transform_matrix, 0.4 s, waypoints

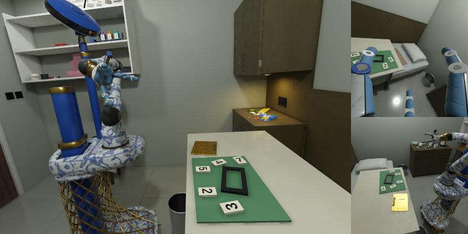R 177 -322 452, 61 -73 -31, -79 -60 -14, 142, tips 0 -82 147, 71 41 147, -71 41 147. Base. Camera 282 -987 462, 15 96 -24, 98 -17 -8
matrix: 0.084 -0.790 0.607 0.177 -0.334 -0.596 -0.730 -0.322 0.939 -0.141 -0.314 0.452; gripper: 0.142; thumb: 0.000 -0.082 0.147; index: 0.071 0.041 0.147; middle: -0.071 0.041 0.147
base: 0.000 0.000 0.000

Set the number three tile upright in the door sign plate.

matrix: 0.085 -0.790 0.607 0.177 -0.334 -0.596 -0.730 -0.323 0.939 -0.141 -0.315 0.452
base: 0.046 -0.077 0.001
